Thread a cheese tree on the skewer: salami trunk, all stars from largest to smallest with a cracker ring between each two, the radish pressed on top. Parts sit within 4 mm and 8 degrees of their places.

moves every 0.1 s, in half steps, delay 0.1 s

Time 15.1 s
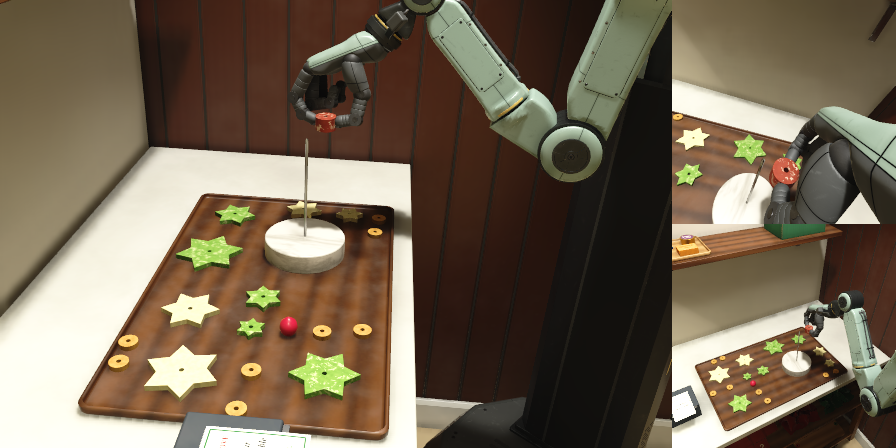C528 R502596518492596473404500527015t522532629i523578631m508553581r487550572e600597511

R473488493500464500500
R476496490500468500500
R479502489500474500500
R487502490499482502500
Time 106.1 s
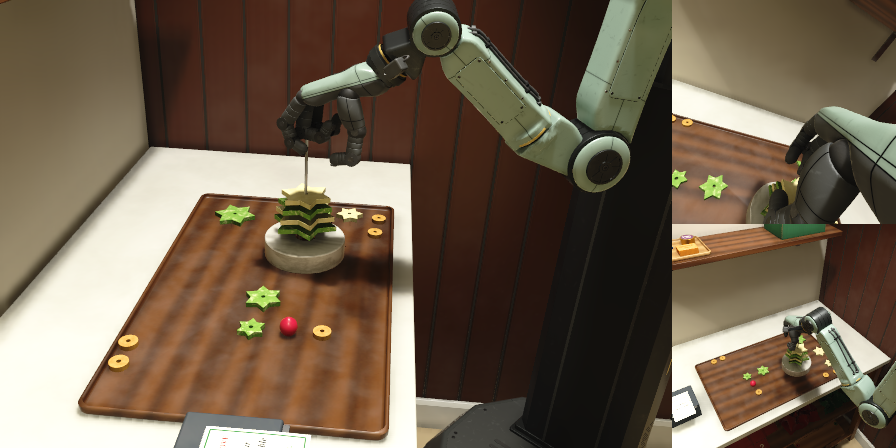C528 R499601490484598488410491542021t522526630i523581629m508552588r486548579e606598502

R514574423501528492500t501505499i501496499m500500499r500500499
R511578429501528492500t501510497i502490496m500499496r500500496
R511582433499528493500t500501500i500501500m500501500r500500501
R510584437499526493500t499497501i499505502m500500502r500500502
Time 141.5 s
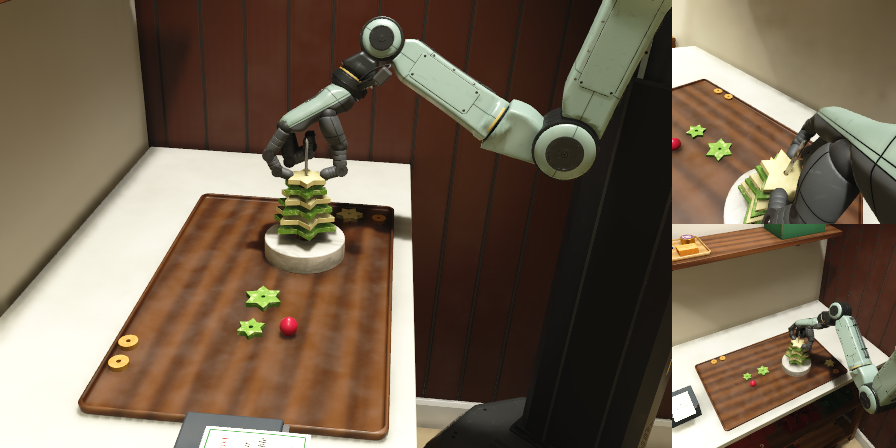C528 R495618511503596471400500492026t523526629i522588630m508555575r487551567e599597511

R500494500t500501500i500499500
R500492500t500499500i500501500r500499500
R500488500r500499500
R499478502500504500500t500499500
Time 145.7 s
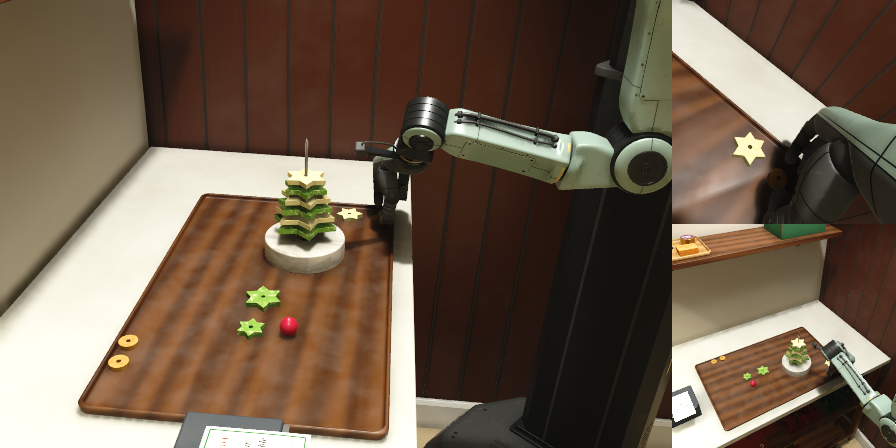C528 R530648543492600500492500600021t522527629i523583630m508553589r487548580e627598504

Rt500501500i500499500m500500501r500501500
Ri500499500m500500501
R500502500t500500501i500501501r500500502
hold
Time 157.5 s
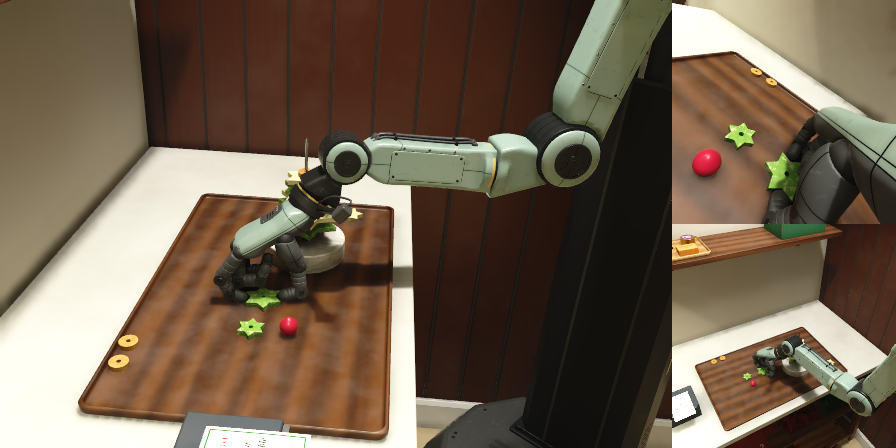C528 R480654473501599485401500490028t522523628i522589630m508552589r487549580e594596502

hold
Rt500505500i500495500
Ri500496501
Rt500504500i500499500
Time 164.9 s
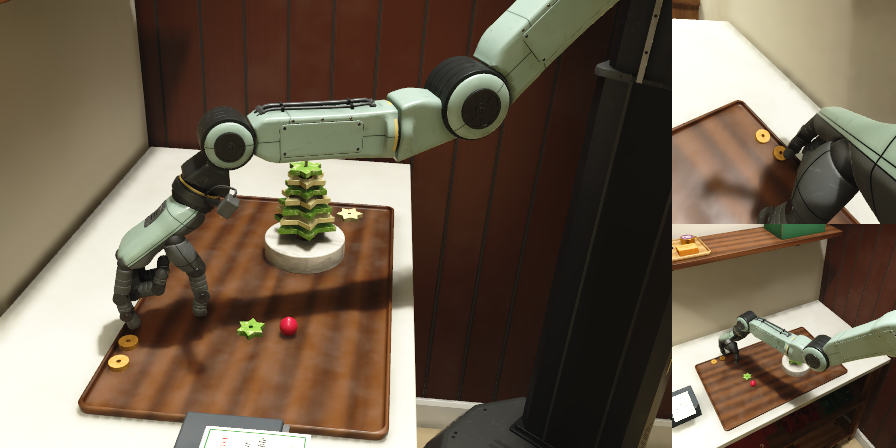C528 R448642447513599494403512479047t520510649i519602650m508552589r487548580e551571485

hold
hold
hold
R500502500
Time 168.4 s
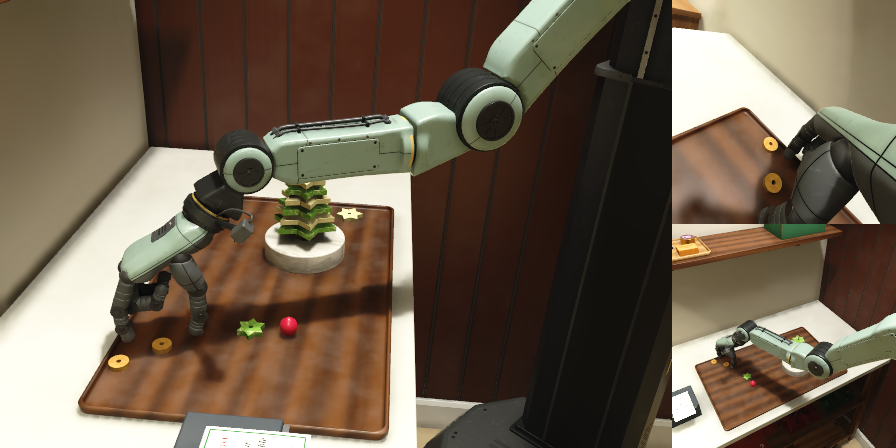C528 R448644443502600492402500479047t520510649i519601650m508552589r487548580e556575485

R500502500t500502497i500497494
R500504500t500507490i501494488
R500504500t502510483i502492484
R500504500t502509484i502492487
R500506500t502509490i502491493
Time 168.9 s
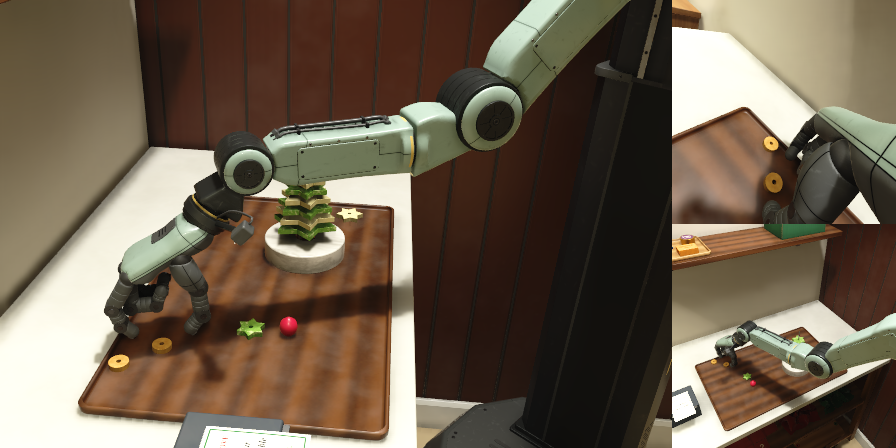C528 R448645443502600492402500479033t521520635i521592635m508552589r487548580e556575485

R500506500t501505496i501496497
R500504500i500498499
R500504500i500498500
R500504500i500498500
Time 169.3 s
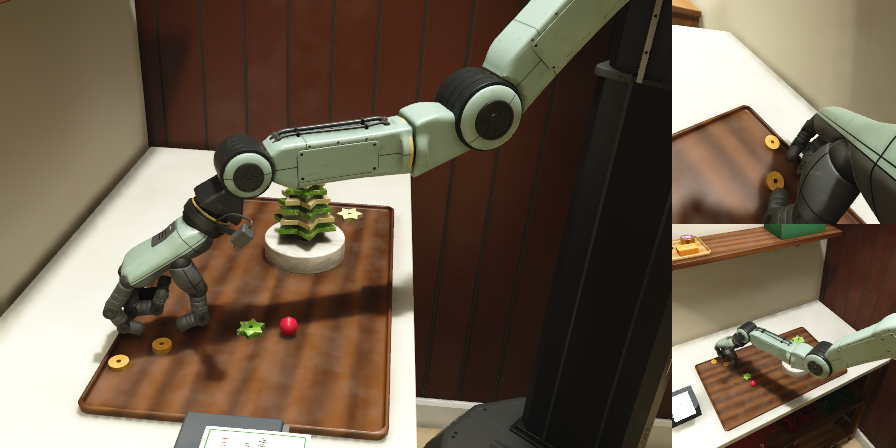C528 R448646443502600492402500479024t522526629i522586631m508552589r487548580e556575485

R499504502t500501500i500499500
R499504502t500503500i501498499m500500499r500500499
R500504500t500501500i500499500m500500501r500500501
R500504500t500501500i500498500m500500501r499500500
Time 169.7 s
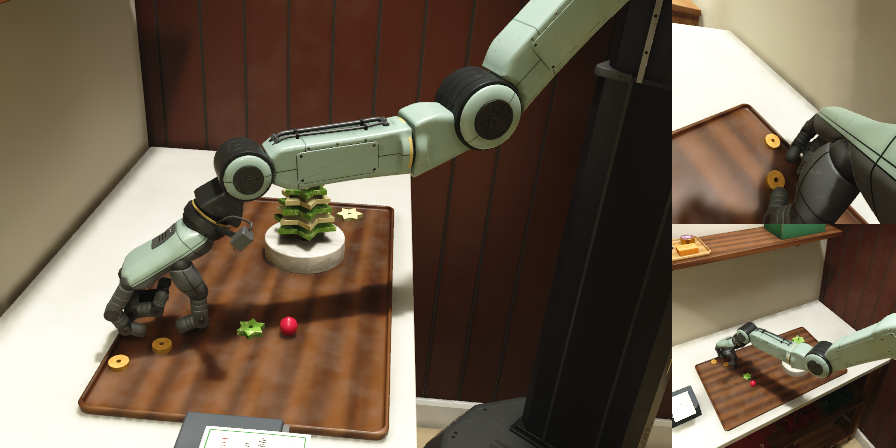C528 R448647443502600492402500479022t522527629i523584630m508552589r487548579e556575485

R500506500i500501500r500500501
R500516500i500501500
R500524500
R500526500
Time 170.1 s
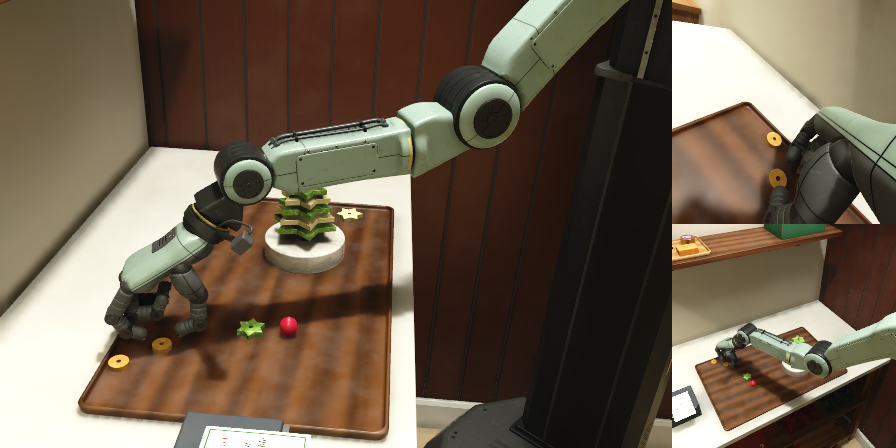C528 R448650443502600492402500479020t523528629i523584630m508552590r487548580e555574485

R500522500
R500514500
hold
hold
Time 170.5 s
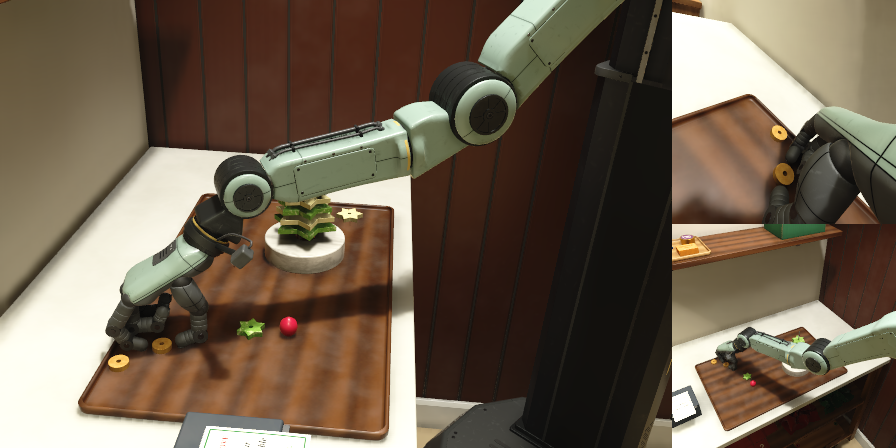C528 R447654443501600492402500479020t523528629i523584630m508552590r487548580e554573484

Rt500502500i500499500
R500506500t500505500i501496500
hold
Ri500496500
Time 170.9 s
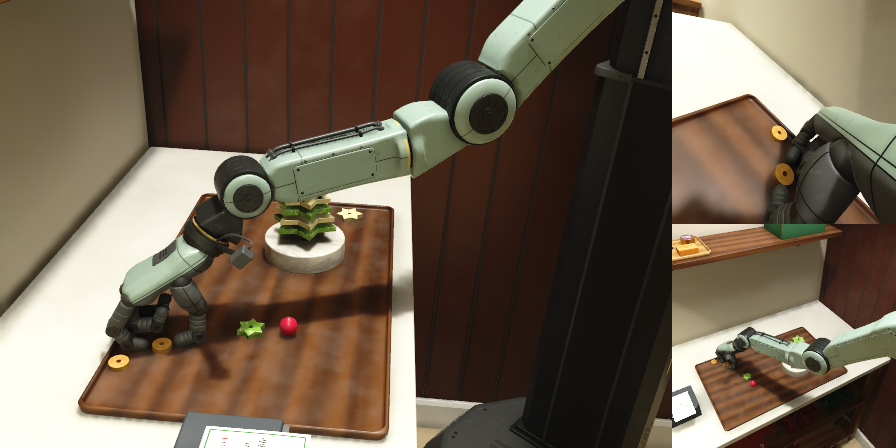C528 R447654443501600492402500479017t523530628i523582630m508552590r487548580e553573484

Ri500496500
Rt500503500i500496500
Ri501496501
Rt500504501i501496501
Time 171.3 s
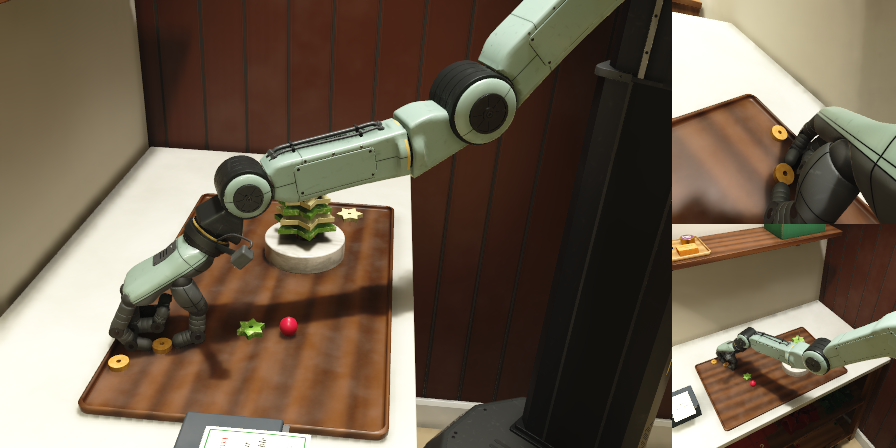C528 R447654443501600492402500479012t523533628i524577630m508552590r487548580e553573484

Ri500496501
R503504499t499500500i500499500m500500499r500500499
R504494500t500500499m500500497r500500498
R504480502i500500499r500500497
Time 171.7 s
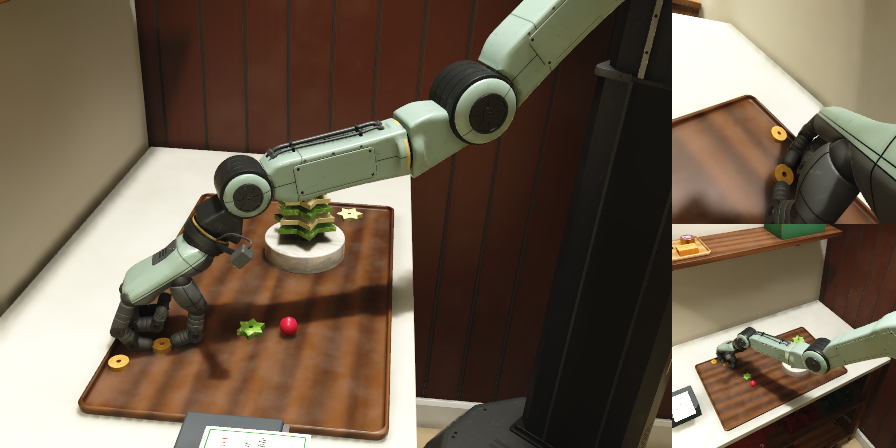C528 R447653443501600492402500479010t522534629i524575631m508552589r487548580e553573484

R505456509498502499500t500502499i500498499m500500497r500500497
R511440520498506499500m500500498
R520434535500506500500m500500498r500501498
R527436544500506500500t500501500
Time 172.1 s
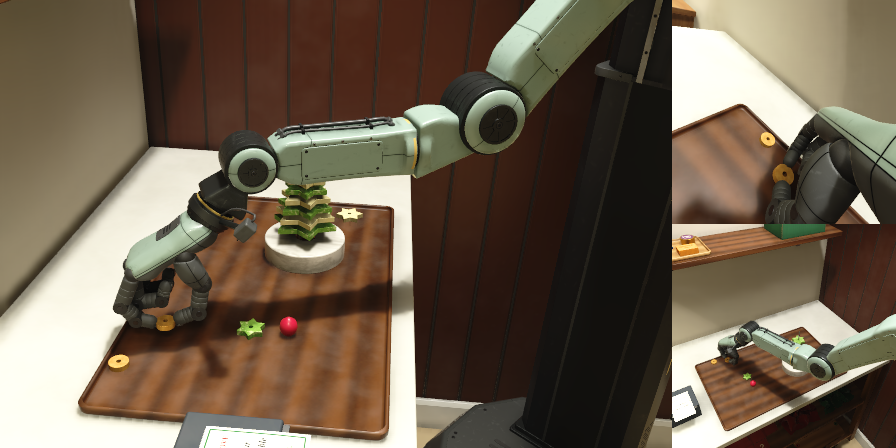C528 R450641448501600491402499482009t522535628i524575630m508552586r487549576e560579488

R533438554
R538438562501504498500
R543440571
R547442573501502498500
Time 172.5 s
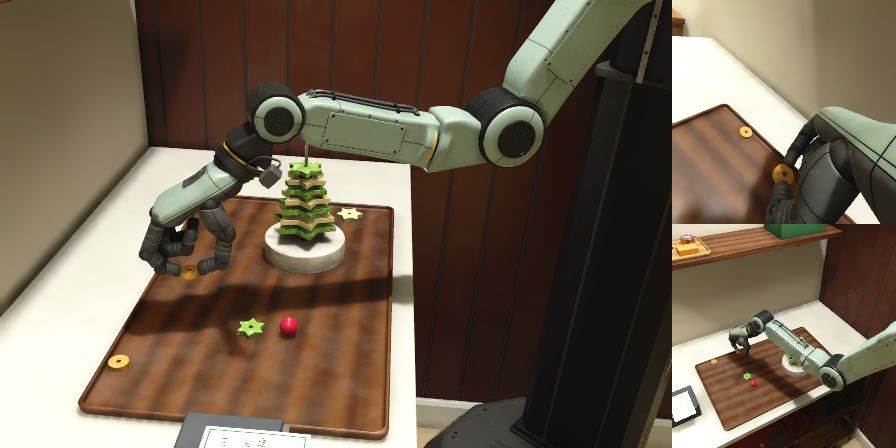C528 R458628461500600491401499485009t522535629i524575630m508552585r487549575e570586494

R547444573499502497500
R547446573499502497500
R549448573501502498500
R550446572501502498500
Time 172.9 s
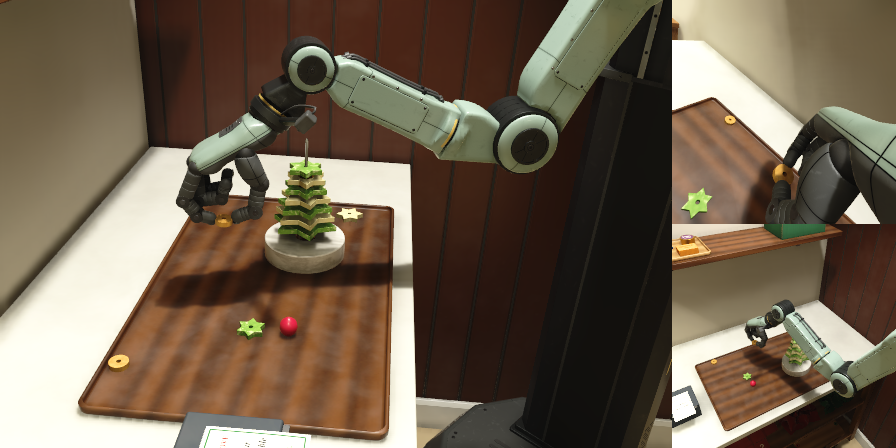C528 R469616477500600490401499487009t522535629i524575630m508552585r487549575e578590500

R550444572501502498500
R550444572501504498500
R550446572502504496500
R549448573
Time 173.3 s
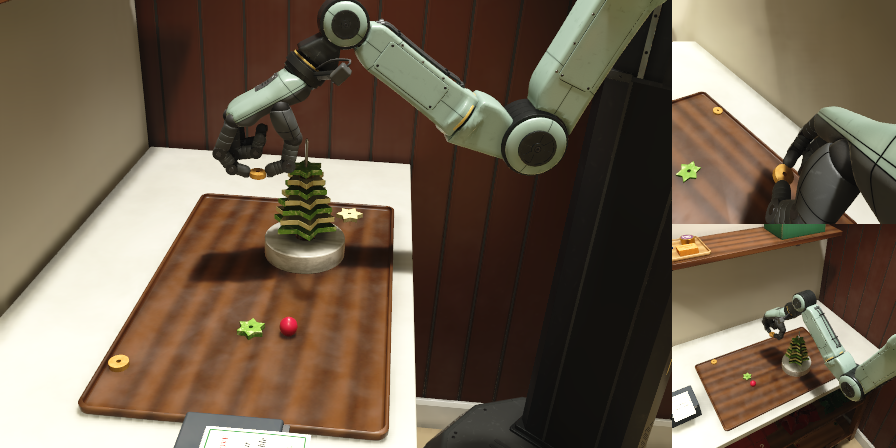C528 R478605490500600490401499490009t522535629i524575630m508552585r487549575e582592504

R547452577501502498500
R548462580
R545476576501502498500
R539488567
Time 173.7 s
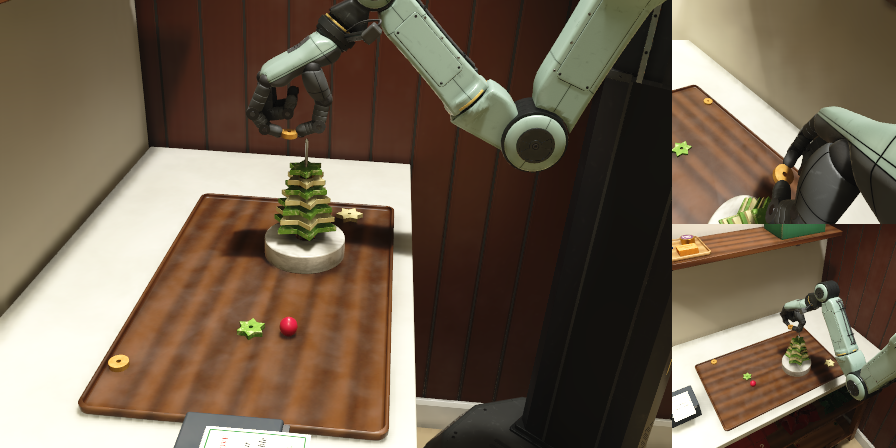C528 R489596507500600491400499491009t522535629i524575630m508552585r487549575e585593509

R527496549
R516502529
R507504514
hold
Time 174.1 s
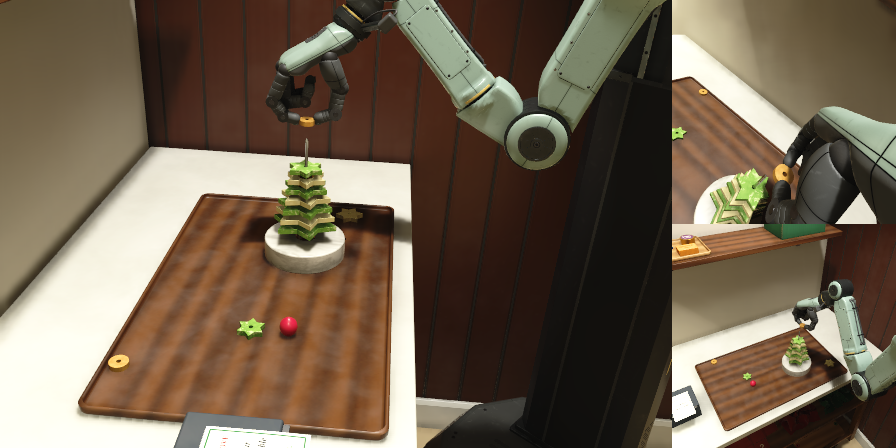C528 R494595516500600491400499492009t522535629i524575630m508552585r487549575e587594513

hold
hold
R501500494
R500502485
R500504480
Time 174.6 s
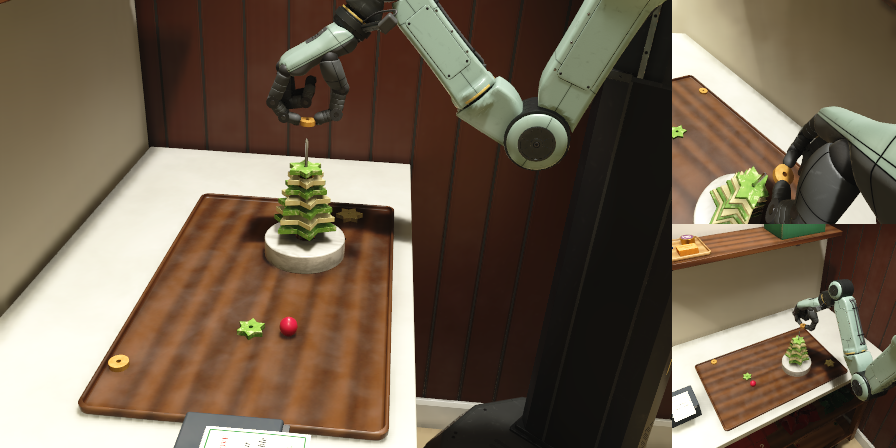C528 R494595516500600491400500492009t522535629i524575630m508552585r487549575e588594513

R502508481
R501510487
R500512491
R500516496
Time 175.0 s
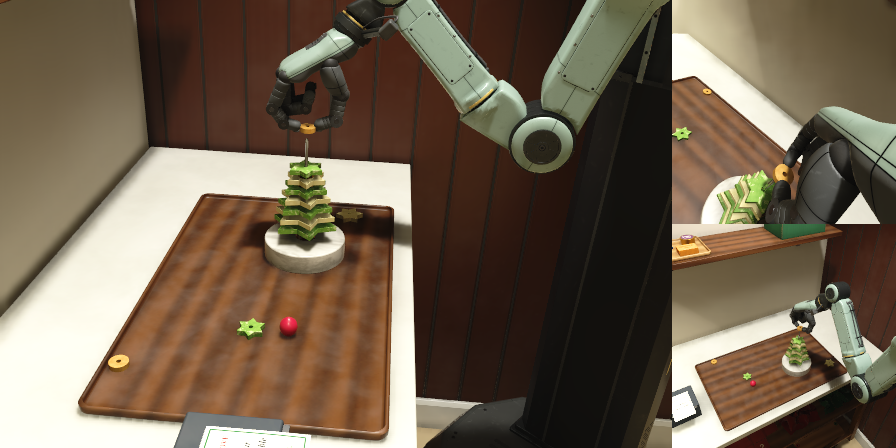C528 R494597512501600491400500492009t522535629i524575630m508552585r487549575e589594511

R500520500
R500522500
R502526501
R502536501
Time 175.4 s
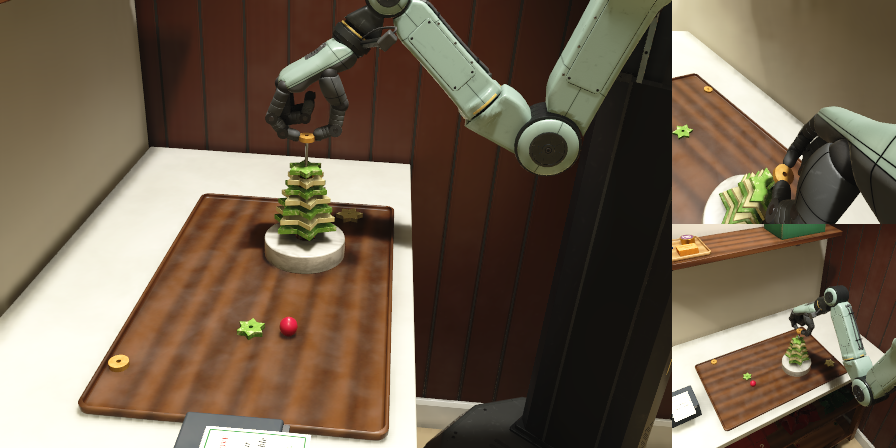C528 R494602512501600491400500492009t522535629i524575630m508552585r487549575e593595510

R500544500
R500542500
R500530500
R500516500
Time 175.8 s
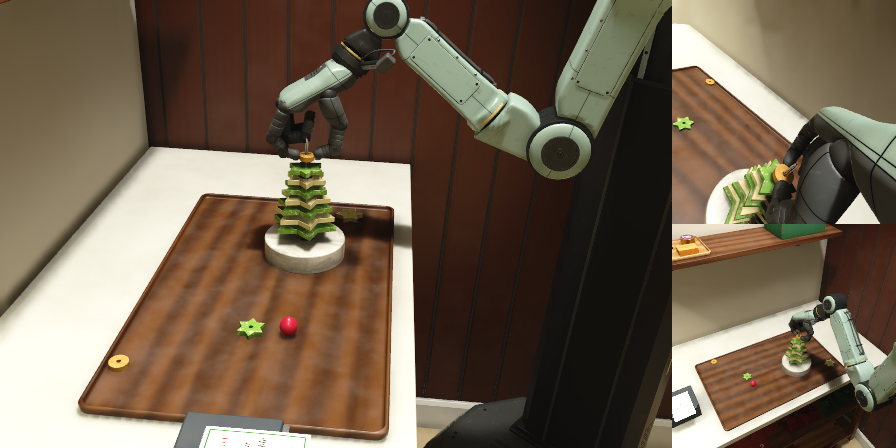C528 R494610512501600491400500491009t522535629i524575630m508552585r487549575e596596510

hold
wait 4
R500498500
hold
hold
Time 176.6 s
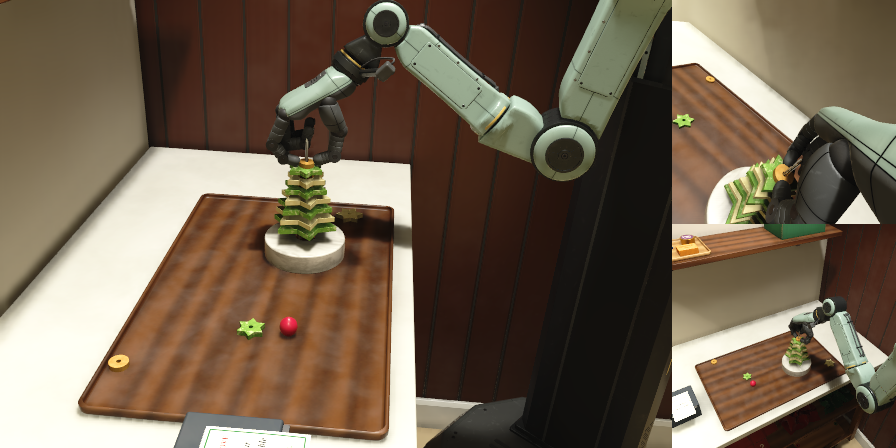C528 R494611512500600491400500492009t522535629i524575630m508552585r487549575e597597509

hold
R500498500i500499500
R500496500i500499500
R500496500t500499500i500501500
R501494503
R502480512500504500500t500498500i500502500
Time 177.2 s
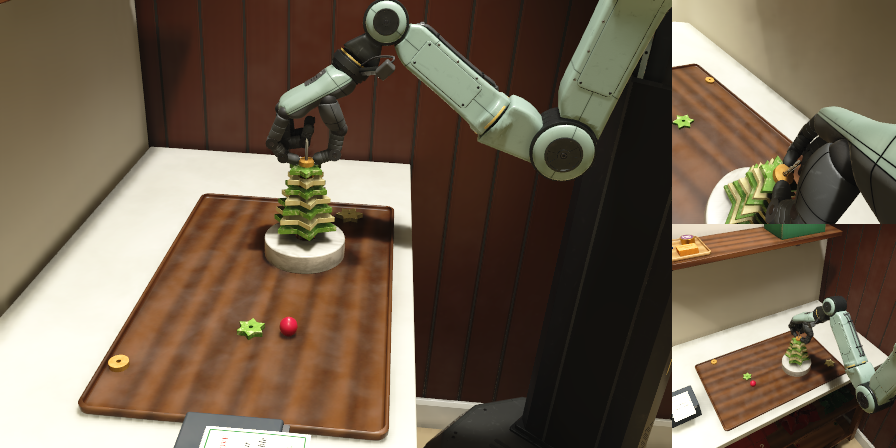C528 R494611512500600491400500492010t522535629i524575631m508552585r487549575e597596509

R504472526500510500500t500498500
R514494554498520499500t500495500i499506500m500500501r500500501
R528526577498528499500t500492502i499509500m500500503r500499503
R535556580498528499500t500493501i499509500m500500504
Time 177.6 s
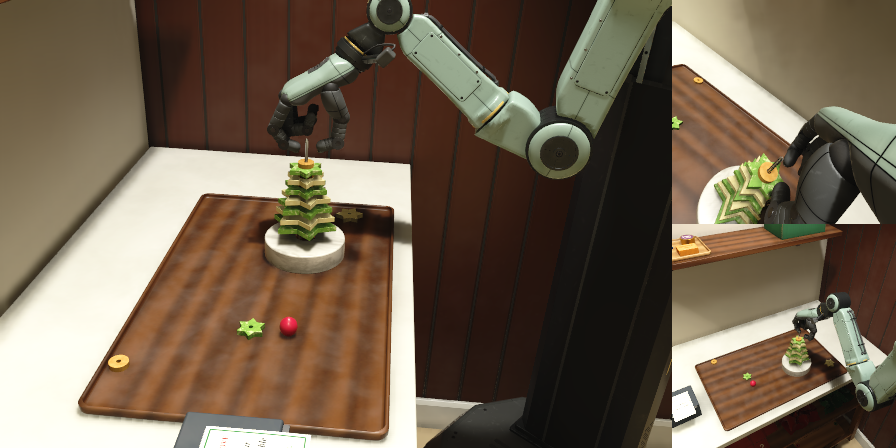C528 R495608518500600490400500500014t522532629i523578631m508552585r487549575e597596511

R537574570497526501500t500497500r500499503
R540584559497526501500
R541590551497526501500t500500499
R543592547497526501500
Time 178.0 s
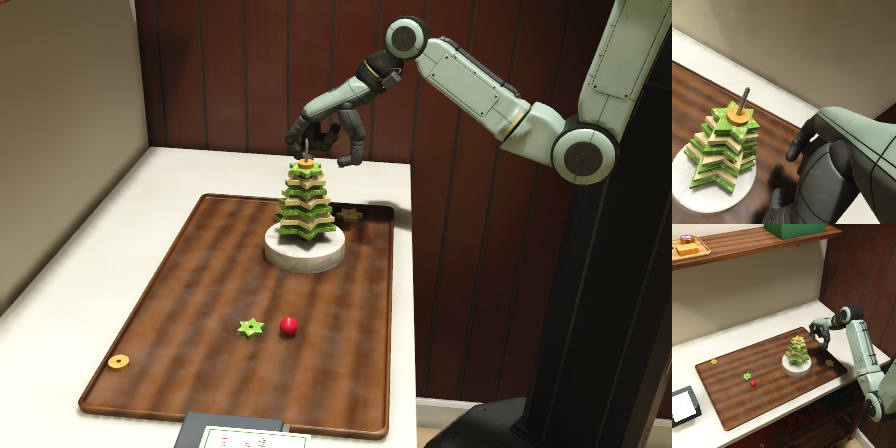C528 R503622534497599488402500520024t522526629i522587631m508552589r487548579e609598509

R544592545497526501500m500500501
R541586537499522502500
R533572530500518500500
R522548520500512500500
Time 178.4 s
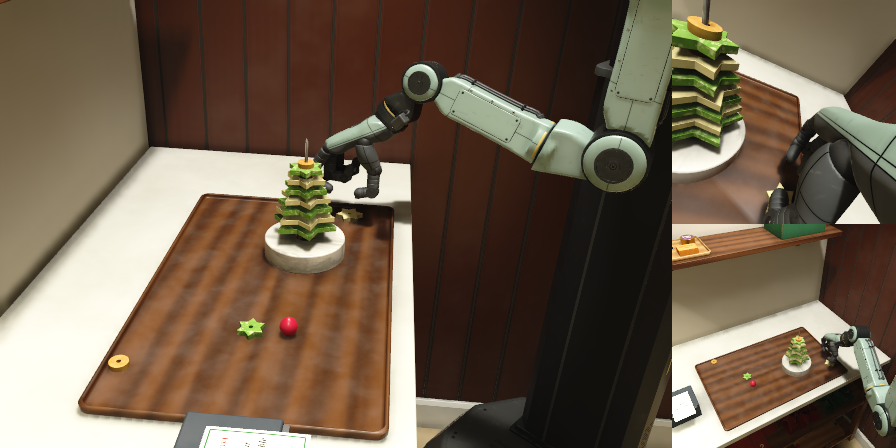C528 R512642544494599486407500538025t522526629i522587631m508552590r487548579e620599504

R511526509
R505512504502502501500
hold
hold
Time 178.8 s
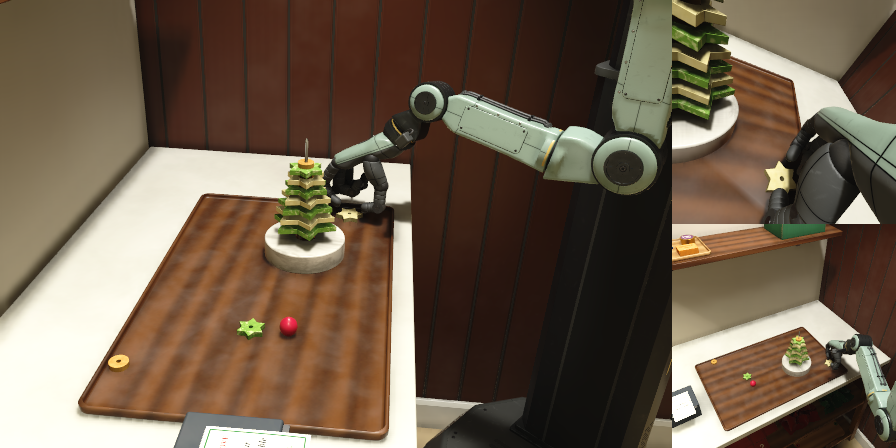C528 R515649546493599486410500543025t522526629i522587631m508552590r487548579e623599502

hold
R497512501
R497524503
R497524501
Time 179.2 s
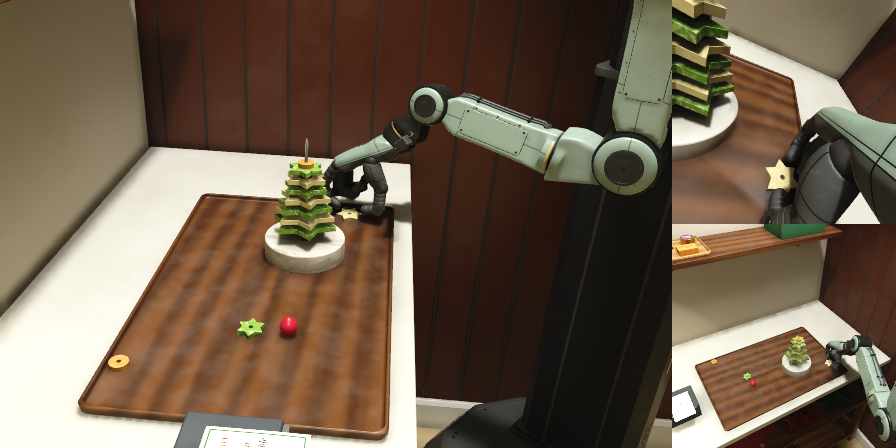C528 R515651547493599486410500543025t522526629i522587631m508552590r487548579e623599502

R500520500
R500512500
hold
hold
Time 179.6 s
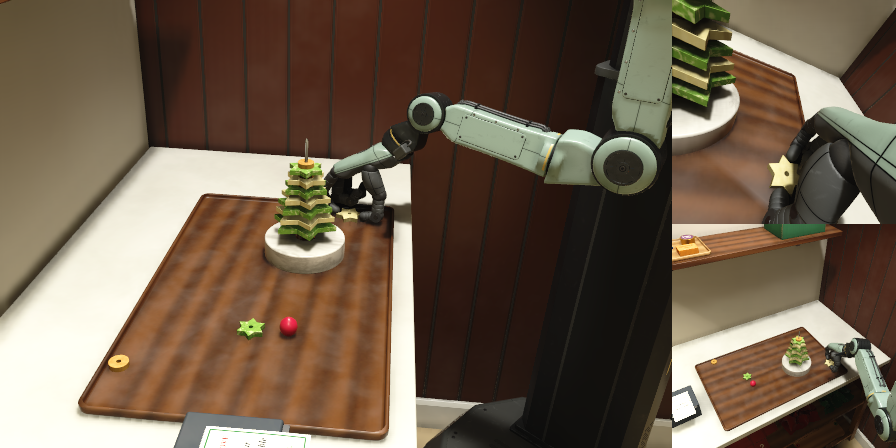C528 R515654547493599486410499543025t522526628i523587630m508552590r487548579e622599503

Rt500503500i500497500
Rt500505500i500495500
hold
Ri501495500
Ri501495500
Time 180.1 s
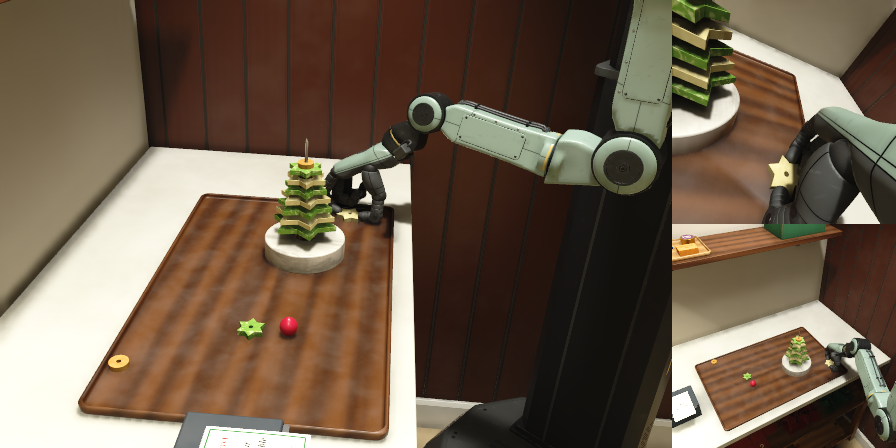C528 R515654547493599486410500543020t522528628i523582630m508552590r487548579e622599503

Rt500499500i500500501
Rt500501500i500499500m500500499r500500499
Rt500503499i500498499m500499496r500500497
R500496500r500500496
R500484500t500503500i500496499m500500496
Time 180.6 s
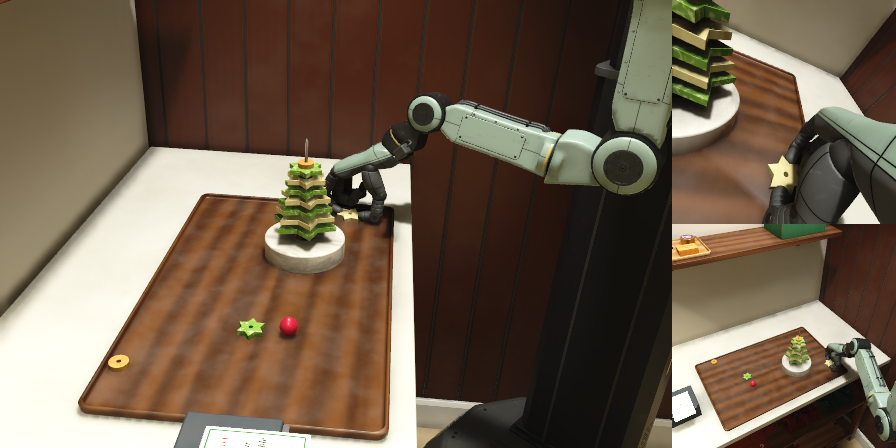C528 R515654547493599486410500543018t522529628i523581630m508552587r487548577e622599503

R497464497500496500500m500500496r500500497
R495444491500492500500t500501499i500497499m500500496r500500497
R491424485500488500500m500501497r500501498
R487410479500482500500
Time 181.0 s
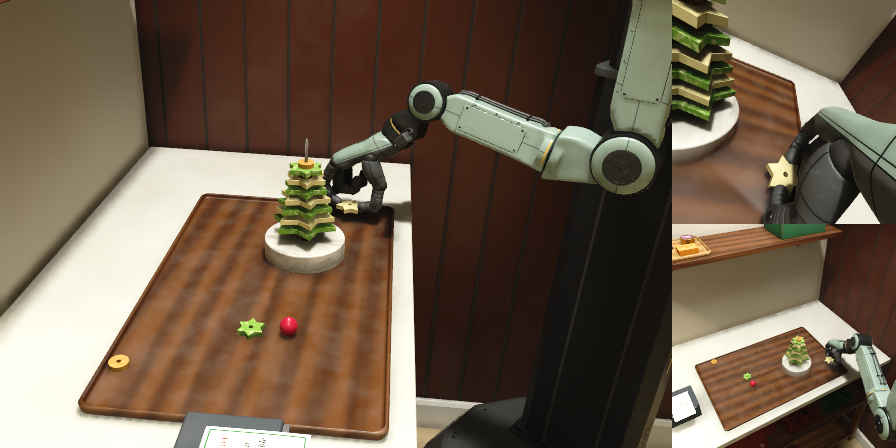C528 R514644546493599486408499540017t522530629i523581630m508552582r487548573e621599503

R481404472501480498500t500502499r500501499
R478402466501480498500i501496499
R475404461501480498500m500500499r500501498
R473406456501480498500t500502499m500500498
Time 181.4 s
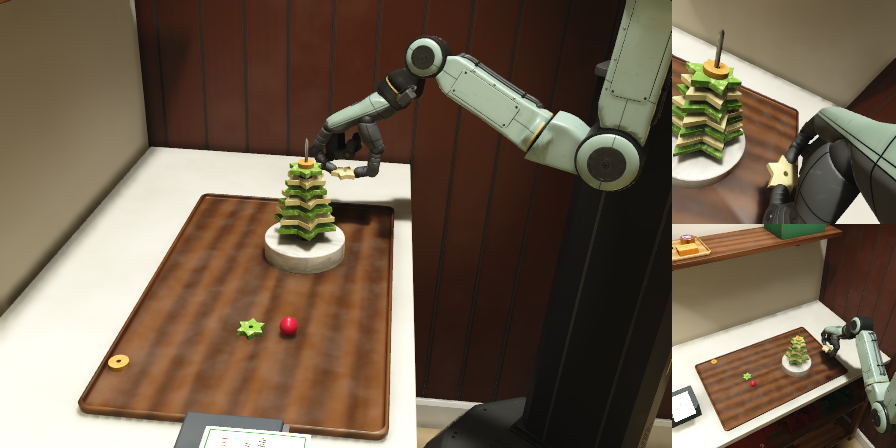C528 R510623539496599487403499526017t523530629i523581631m508553581r487549572e613599508

R470408452499478497500m500501497r500501498
R469410450498478499500
R467416444498478499500
R462428438496478498500
